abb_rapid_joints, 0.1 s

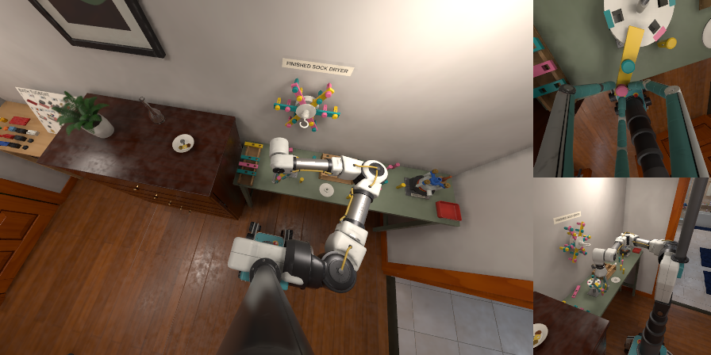R joints 87 24 -89 123 88 -96 -124, 424 15 925, -4 -7 -100, -73 -68 8, 27, tips 0 -20 199, 16 10 198, -17 10 199. Torso joints 355. Base. Camera 62 7 1854, 35 8 -93, 21 -98 0
MoveAbsJ [86.5,23.9,-88.5,123.4,88.4,-96.0,-123.5], vmax, fine, tool0;
g_MoveTo 26.7;
Set_thumb [0.0,-20.4,198.6];
Set_index [16.0,10.0,198.4];
Set_middle [-17.4,9.6,199.4];
Set_torso [354.5];
Set_base [0.0,0.0,0.0];

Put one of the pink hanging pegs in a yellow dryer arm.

MoveAbsJ [87.9,24.0,-87.0,123.8,90.7,-96.9,-123.1], vmax, fine, tool0;
g_MoveTo 29.0;
Set_thumb [0.0,-19.4,198.6];
Set_index [20.0,12.0,199.4];
Set_middle [-16.7,10.1,199.4];
Set_base [0.1,-0.1,0.0];
